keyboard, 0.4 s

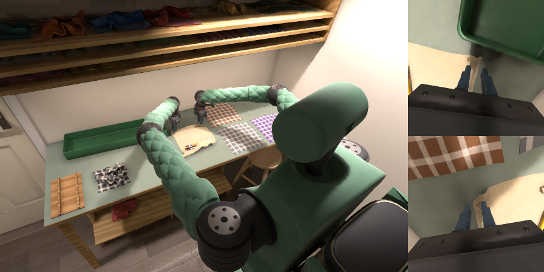R 14 1012 1254, 0 100 0, 45 0 -90, 24. L -164 1011 1169, 0 100 0, -44 0 90, 24. Base. Camera 1045, 3 68 74, 100 -4 0

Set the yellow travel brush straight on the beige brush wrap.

R> a1 r11 w1 L> a1 r11 w1
